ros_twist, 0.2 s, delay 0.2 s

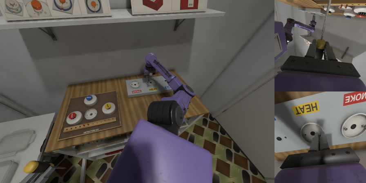R 286 -669 87, 0 0 -100, 79 62 0, 8. L 396 80 194, 0 -100 -6, 100 0 0, 29. Base. Head -62 49. Camera 86 -70 647, 30 -58 -76, -89 -46 0

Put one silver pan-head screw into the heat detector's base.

right_twist: {linear: {x: 0.000, y: -0.002, z: -0.002}, angular: {x: 0.00, y: 0.00, z: 0.00}}
right_gripper: {position: 0.000}
left_twist: {linear: {x: 0.000, y: 0.000, z: 0.000}, angular: {x: 0.00, y: 0.00, z: 0.00}}
left_gripper: {position: 0.000}
cmd_vel: {linear: {x: 0.000, y: 0.000}, angular: {z: 0.00}}
head: {pan: 0.00, tilt: 0.00}
